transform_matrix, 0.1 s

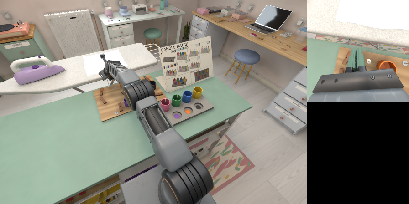R 814 88 122, 68 23 -70, 32 -95 1, 2. Base. Head -26 48. Camera 11 132 687, 60 -29 -74, -44 -90 0
matrix: 0.660 0.324 0.678 0.814 0.230 -0.946 0.227 0.088 0.715 0.006 -0.699 0.122; gripper: 0.002
base: 0.000 0.000 0.000
head: -0.455 0.838

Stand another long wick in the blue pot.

matrix: 0.662 0.324 0.676 0.807 0.231 -0.946 0.227 0.079 0.713 0.006 -0.701 0.170; gripper: 0.000
